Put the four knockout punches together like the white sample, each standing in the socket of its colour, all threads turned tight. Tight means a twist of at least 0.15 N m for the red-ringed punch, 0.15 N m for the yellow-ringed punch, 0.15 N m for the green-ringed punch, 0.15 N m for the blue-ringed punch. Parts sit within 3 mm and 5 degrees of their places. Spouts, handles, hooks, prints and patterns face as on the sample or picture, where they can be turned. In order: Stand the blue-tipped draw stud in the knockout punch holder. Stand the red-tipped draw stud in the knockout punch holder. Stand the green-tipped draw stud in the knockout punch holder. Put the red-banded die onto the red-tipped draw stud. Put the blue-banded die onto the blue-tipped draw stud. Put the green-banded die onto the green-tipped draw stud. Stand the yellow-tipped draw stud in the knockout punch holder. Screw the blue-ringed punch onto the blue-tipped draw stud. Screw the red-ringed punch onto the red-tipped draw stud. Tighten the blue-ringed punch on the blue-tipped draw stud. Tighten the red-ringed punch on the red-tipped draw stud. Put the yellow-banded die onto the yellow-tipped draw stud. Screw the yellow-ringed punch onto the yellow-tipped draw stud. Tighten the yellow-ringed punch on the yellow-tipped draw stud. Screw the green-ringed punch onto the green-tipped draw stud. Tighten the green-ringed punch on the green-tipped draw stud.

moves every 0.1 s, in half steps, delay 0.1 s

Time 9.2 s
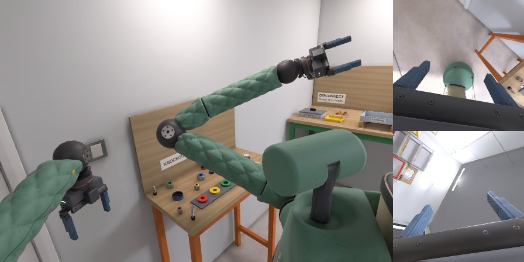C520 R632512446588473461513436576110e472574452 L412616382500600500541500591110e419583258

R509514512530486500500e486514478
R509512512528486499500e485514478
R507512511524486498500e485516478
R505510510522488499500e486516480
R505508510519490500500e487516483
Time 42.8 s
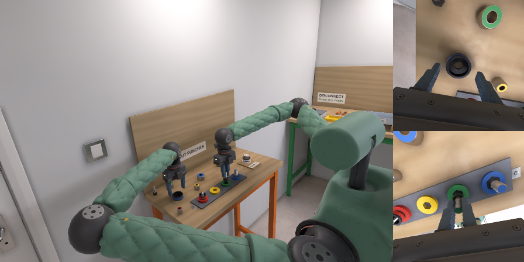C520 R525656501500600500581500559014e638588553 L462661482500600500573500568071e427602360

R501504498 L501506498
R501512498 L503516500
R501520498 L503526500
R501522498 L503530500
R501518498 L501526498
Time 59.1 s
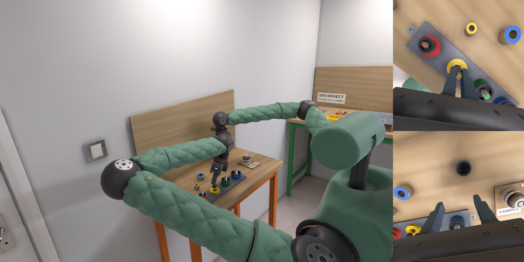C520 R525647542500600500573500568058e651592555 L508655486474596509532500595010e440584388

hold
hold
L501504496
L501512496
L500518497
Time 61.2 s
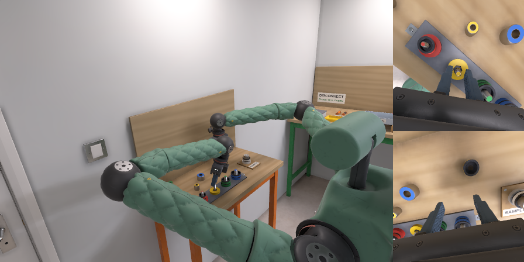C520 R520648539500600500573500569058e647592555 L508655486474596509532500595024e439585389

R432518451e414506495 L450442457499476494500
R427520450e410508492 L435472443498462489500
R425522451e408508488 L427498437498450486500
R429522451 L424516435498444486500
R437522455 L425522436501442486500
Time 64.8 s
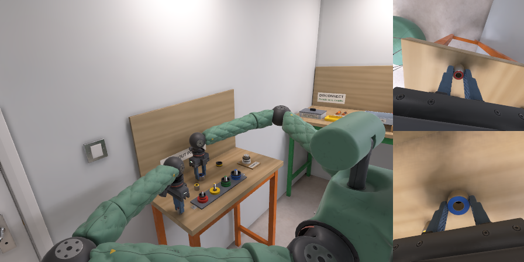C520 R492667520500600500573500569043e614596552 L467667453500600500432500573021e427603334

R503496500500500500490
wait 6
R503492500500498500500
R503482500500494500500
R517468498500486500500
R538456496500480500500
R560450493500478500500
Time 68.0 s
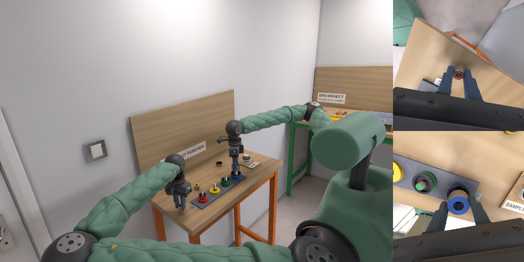C520 R540653515501600500527499596043e659596556 L469663454501600500408501539021e427600335

R501522498 L538464526499398502500e509460547
R501516498 L541466529500398500500e510462550
R502510497 L544466528500396500500e511460548
R502504497 L544466528500396500500e515456549
L542468527500398500500e518456549
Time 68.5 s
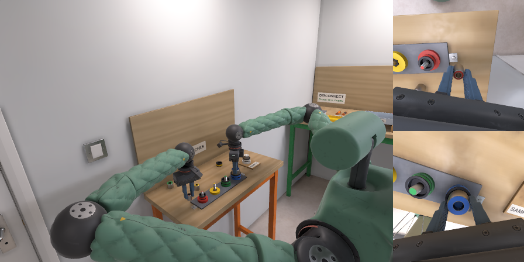C520 R540658515500600501527499596043e659598557 L480655462500600500416500446021e430588345

L544468528500396500500e520454550
L544470528500396500500e524452551
L543476530500396500500e527450550
L541484526500400500500
L526498515500420500500
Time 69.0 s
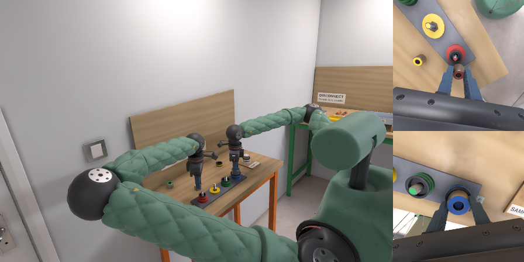C520 R540658515500600500527500596043e659598557 L491648470500600500497500400021e437573356

L511510506502442501500
R500500497500500500500 L503508500500468500500
L500500497500490500500
hold
hold
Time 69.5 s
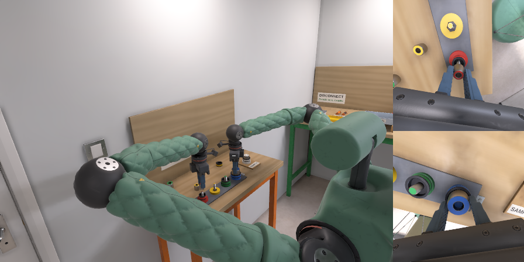C520 R540658515500600500527500596043e659598557 L494649472500600500533500406021e440569360

hold
hold
L498498496
hold
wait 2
R501500498500526500500e493496500 L500502497
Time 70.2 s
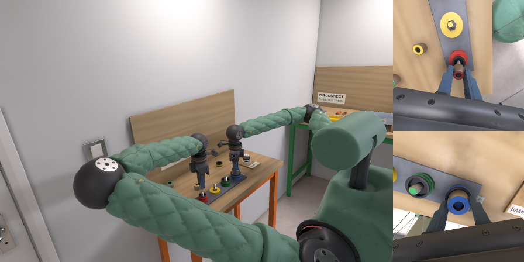C520 R540658515500600500527500596043e659598557 L493650471500600500533500406021e440569360

R501500498500556500500 L500510497
R501500498500582500500e492490497 L500516497
R501500498500600500500 L501522498
R501500498500610500500e492484497 L501524498e496512515
R501500498500610500500 L501524498e496510515
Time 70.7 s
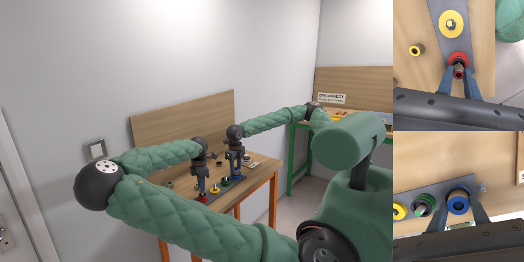C520 R540658515500600500582500558043e659595556 L493654471500600500533500406021e439571361

R501498498500610500500 L502518497
R501498498500610500500e495484496 L501512498
R501498498500610500500
R502498497500608500500e492480494
R502498497500612500500
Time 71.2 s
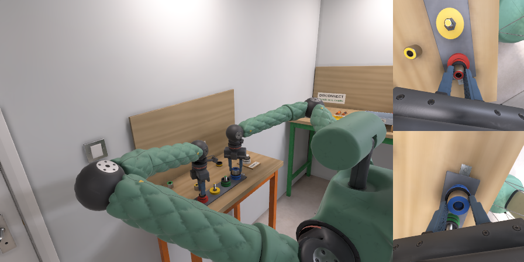C520 R540658515500600500591500458043e659589554 L493658471500600500533500406021e439571362

R501498498500610500500e490480493
R501498498500610500500
R501498498500608500500e492476491
R501498498500608500500
R500498497501610498500e487474490
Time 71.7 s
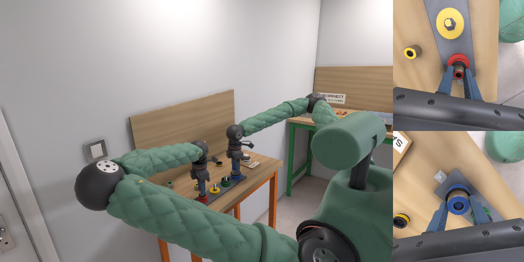C520 R540658515500600499510499401043e660582551 L493658471500600500533500406021e439571362

R502498497501612498500
R501498498500608500500e488474489
R501498498500610500500
R501498498501610498500e484468488
R501498498501610498500
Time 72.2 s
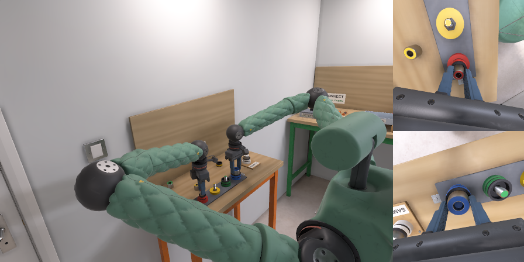C520 R540658515500600500418499442043e659574548 L493658471500600500533500406021e439572362

R500496497500610500500e484468485
R501496498500610500500
R501496498500606500500
R501496498500592500500e487502500
R501496498501568498500
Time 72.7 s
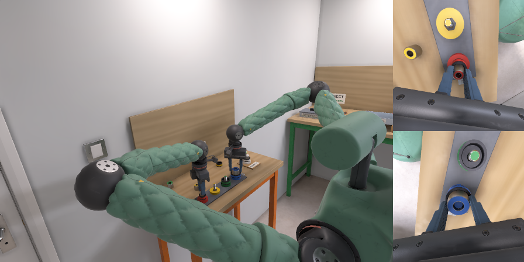C520 R540658515499600500408499539043e658565543 L493658471500600500533500406021e439571362

R501496498500538500500
hold
hold
hold
R501498498500500500510
hold
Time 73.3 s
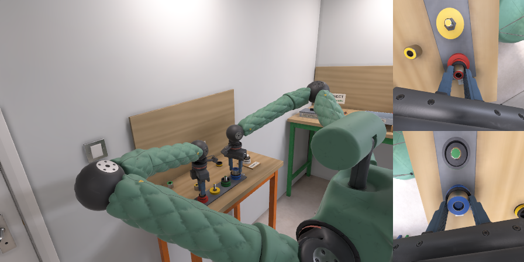C520 R540658515500600500420500560043e658565543 L493658471500600500533500406021e439571362

hold
hold
R501498498500482500500 L500500497500514500500
R500498497500450500500 L500500497500540500500
R500498497500420500500 L501500498500570500500
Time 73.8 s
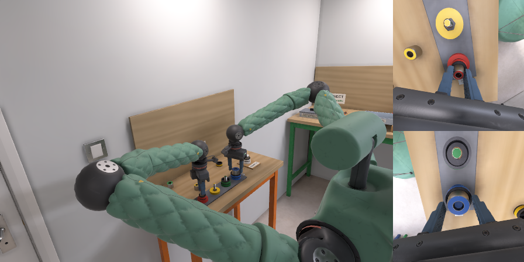C520 R540658515500600500417500555053e658566543 L493658471500600500529500404021e438572362

R501498498500400500500 L501500498500594500500e484536508
R501496498500392500500 L501500498501608498500
R502496497500392500500e494536518 L500500497501610498500e484540505
R500498497500392500500 L501500496500610500500
R500498497502388501500e491534516 L501500496500612500500
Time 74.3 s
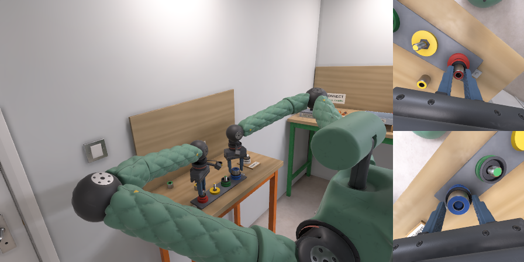C520 R540658515500600499405500469053e659575548 L493658471500600500447500415021e435580362

R501498498500392500500 L500500497500608500500
R502496497500392500500e493532512 L500500497500608500500e490534510
R501498498500388500500 L500500497500612500500
R501498498500388500500e490530513 L500500497500612500500e490534510
R500498497500390500500 L500500497500612500500
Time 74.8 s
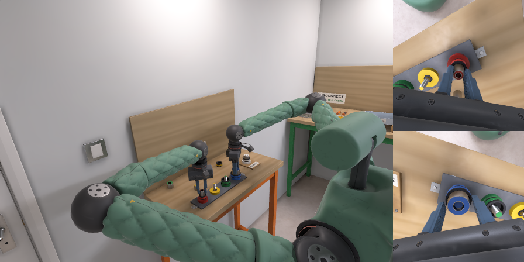C520 R540658515500600500479500402053e659583551 L493658471500600500400500503021e432588362

R500498497500390500500e492528511 L500500497500612500500e492530511
R500498497500390500500 L500500497499610502500
R500496497500390500500e492528511 L500500497499610502500
R501498498500390500500 L500500497500610500500
R501498498500390500500e493526510 L500500497500610500500e494528508
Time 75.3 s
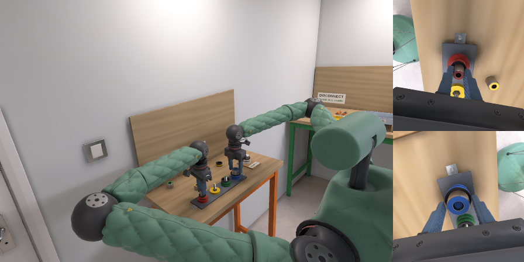C520 R540658515500600500575500433053e659590554 L493658471500600500454500589021e429595363

R501498498500390500500 L500500497500610500500
R500496497500388500500e491524508 L500500497500612500500e496528509
R500498497500390500500 L500500497500610500500
R500496497500390500500e490522507 L500498497500610500500e496528509
R501498498500388500500 L500498497500612500500
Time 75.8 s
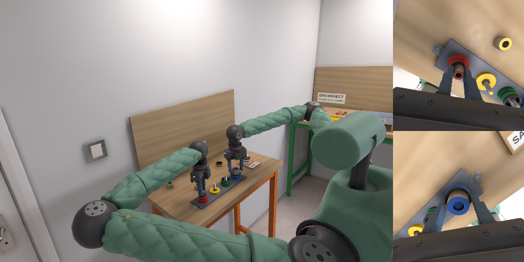C520 R540658515500600500595500530053e659596556 L493658471500600500553500585021e428602363

R500496497500390500500e490522507 L500498497499610502500e497524510
R501498496500396500500 L500498497499600502500
R501498496500408500500e491518506 L500498497500584500500
R501498498501436498500 L500498497500556500500
R500496497500470500500 L501498496499526502500
